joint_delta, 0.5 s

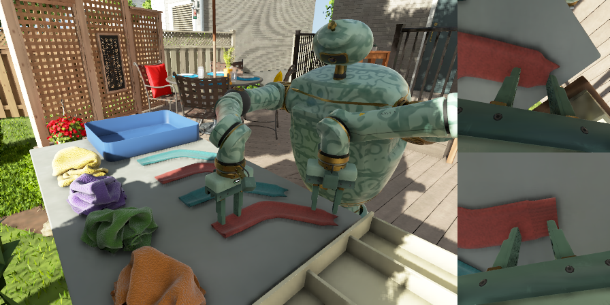R joints 113 -7 -98 46 -115 107 -72, 633 35 834, -1 -1 -100, 100 1 -1, 40. L joints 138 42 -119 131 126 -83 139, 422 165 839, -1 0 -100, -55 84 1, 40. Torso joints 153. Base. Camera 977 454 1232, -58 -71 -39, -78 63 1

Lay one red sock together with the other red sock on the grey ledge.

R497501503502497491511500 L498501500501495503500500 B500500500
